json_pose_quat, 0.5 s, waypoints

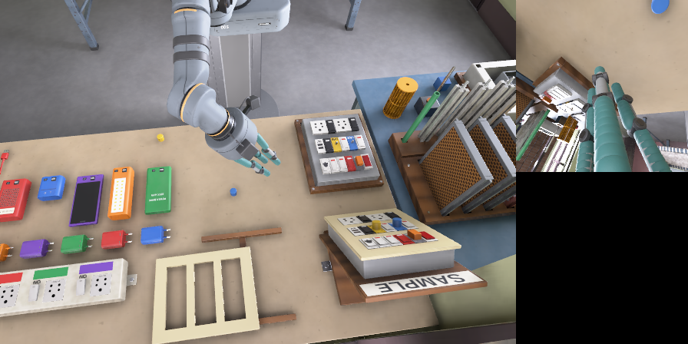R 668 46 75, -1 51 -86, 1 -86 -51, 29. Base. Camera 1081 -36 773, -49 7 -87, 13 99 1
{"arm": {"position": [0.668, 0.046, 0.075], "rotation": [0.264, -0.965, -0.005, 0.001], "gripper": 0.029}, "base": [0.000, 0.000, 0.000]}

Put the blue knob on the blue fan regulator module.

{"arm": {"position": [0.704, -0.050, 0.048], "rotation": [0.001, -1.000, -0.002, -0.001]}}
